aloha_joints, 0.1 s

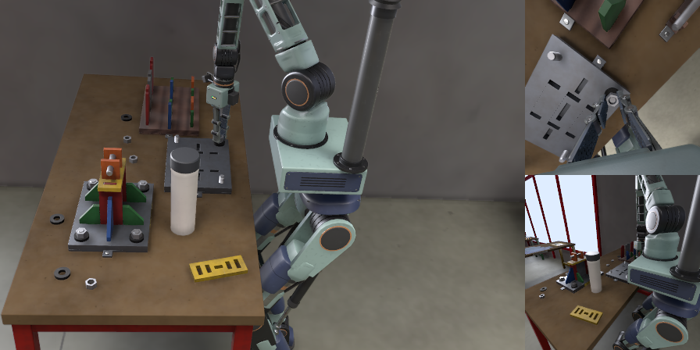R joints 42 36 -15 130 32 18 -48, 228 -298 803, 0 0 -100, -61 -80 0, 23. Torso joints 363. Base. Camera 347 1423 1839, -13 -82 -56, -99 9 10
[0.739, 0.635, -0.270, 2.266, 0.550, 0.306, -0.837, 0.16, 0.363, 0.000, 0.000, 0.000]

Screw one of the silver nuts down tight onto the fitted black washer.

[0.648, 0.653, -0.365, 2.269, 0.722, 0.335, -0.505, 0.10, 0.363, 0.000, 0.000, 0.000]
